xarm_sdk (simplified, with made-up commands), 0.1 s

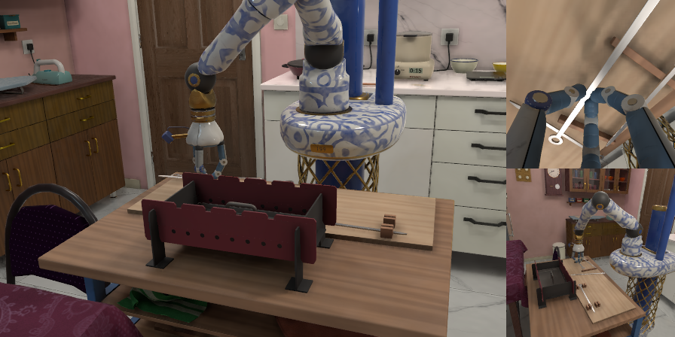R 383 -217 59, 0 0 -100, -100 -7 0, 4, tips 0 -15 146, 5 5 145, -7 5 145. Base. Camera 1452 349 482, -88 -36 -32, -37 93 -4
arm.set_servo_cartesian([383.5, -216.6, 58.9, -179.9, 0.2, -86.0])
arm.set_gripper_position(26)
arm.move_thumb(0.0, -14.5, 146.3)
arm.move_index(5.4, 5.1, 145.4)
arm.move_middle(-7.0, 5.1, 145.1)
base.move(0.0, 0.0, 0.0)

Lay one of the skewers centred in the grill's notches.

arm.set_servo_cartesian([398.3, -210.0, 112.9, -179.9, 0.2, -79.9])
arm.set_gripper_position(0)
arm.move_thumb(0.0, -6.0, 142.7)
arm.move_index(-3.2, -1.1, 139.6)
arm.move_middle(0.2, -0.2, 140.8)
